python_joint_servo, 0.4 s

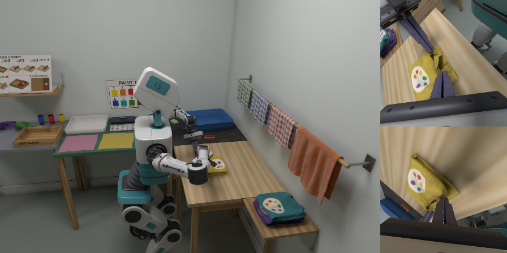R joints 118 58 -116 138 -80 43 -44, 336 -68 61, 13 56 -82, -85 -37 -39, 3. L joints 77 55 -71 137 88 -66 -37, 339 51 61, 13 -56 -82, -85 37 -38, 3. Torso joints 210. Base. Camera -12 -1416 1024, 17 88 -44, 98 -18 2
right.servo_j([2.059, 1.014, -2.024, 2.412, -1.403, 0.748, -0.766])
right.gripper.move(0.003)
left.servo_j([1.339, 0.953, -1.240, 2.393, 1.536, -1.156, -0.651])
left.gripper.move(0.003)
torso.move(0.210)
base.move(0.000, 0.000, 0.000)

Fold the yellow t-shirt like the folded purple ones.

right.servo_j([2.014, 1.001, -2.054, 2.427, -1.479, 0.730, -0.784])
right.gripper.move(0.001)
left.servo_j([1.302, 0.950, -1.281, 2.403, 1.486, -1.141, -0.707])
left.gripper.move(0.000)
